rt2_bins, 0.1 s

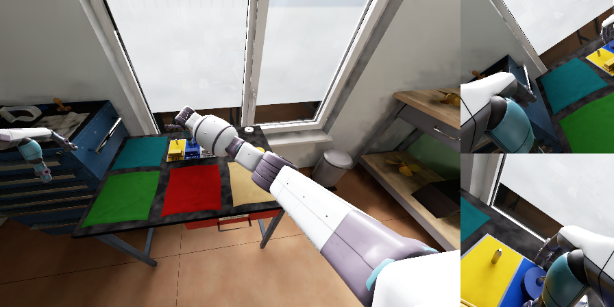R 941 92 828, 0 0 -100, 100 -2 0, 69, tips 21 12 153, 30 104 155, 5 100 154. L 658 509 1031, 0 0 -100, -100 0 0, 119, tips 21 13 152, 30 -130 154, 6 -130 154. Base. Head -10 45. Camera 204 -14 1426, 70 -12 -71, -17 -99 0

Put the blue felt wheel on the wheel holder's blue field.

0 128 128 128 128 128 128 123 128 131 128 128 126 128 128 128 128 128 128 128 128 128 128 0 128 128 128 128 128 128 128 128 128 128 128 128 128 128
